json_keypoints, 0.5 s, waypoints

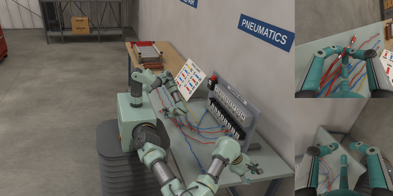R 451 -431 328, 61 0 -79, -79 0 -61, 32, tips 0 -24 146, 21 12 147, -20 12 147. L 339 417 61, -26 73 -63, -21 60 77, 10, tips 0 11 142, 12 -3 144, -14 -4 144. Base. Camera -142 -981 1112, 19 83 -52, 98 -20 4
{"right": {"points": [377.1, -431.6, 422.6, 471.1, -431.2, 343.6, 430.2, -431.2, 311.9], "thumb": [0.0, -23.9, 146.4], "index": [20.8, 12.2, 146.8], "middle": [-20.5, 11.7, 146.6]}, "left": {"points": [370.8, 329.9, 137.3, 336.4, 426.1, 72.7, 342.6, 408.4, 49.8], "thumb": [0.0, 11.0, 142.1], "index": [12.4, -3.4, 143.8], "middle": [-13.9, -3.9, 144.0]}, "base": [0.0, 0.0, 0.000]}

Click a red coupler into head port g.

{"right": {"points": [376.8, -431.8, 422.7, 470.6, -431.5, 343.6, 430.1, -431.5, 312.2], "thumb": [0.0, -24.3, 147.1], "index": [20.6, 12.0, 146.7], "middle": [-20.3, 11.6, 146.6]}, "left": {"points": [367.5, 306.6, 234.5, 363.7, 396.7, 154.8, 364.3, 382.3, 141.0], "thumb": [0.0, 8.3, 140.7], "index": [-2.6, -0.8, 135.8], "middle": [2.1, -0.9, 135.9]}, "base": [-0.1, 0.0, 0.000]}
